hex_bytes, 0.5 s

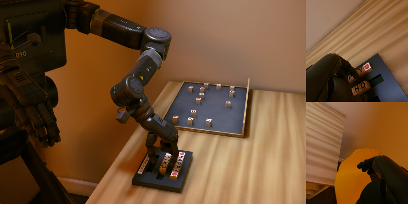R -252 375 695, 0 100 0, 81 0 -59, 96, tips 15 -12 123, 21 106 124, 4 106 125, -13 107 122, -28 104 102. L 29 570 875, 0 100 0, -97 0 24, 21, tips 15 -22 124, 15 -72 125, 6 -44 66, -10 -42 59, -22 -41 53. Base. Camera 619, 0 41 91, 100 0 0

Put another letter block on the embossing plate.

8058007FF8008008000008008008008008008008008008008008008008008008003D96EE6E38047FB888C7B80080080080480C80580180384080280882A7FC80281D800800800
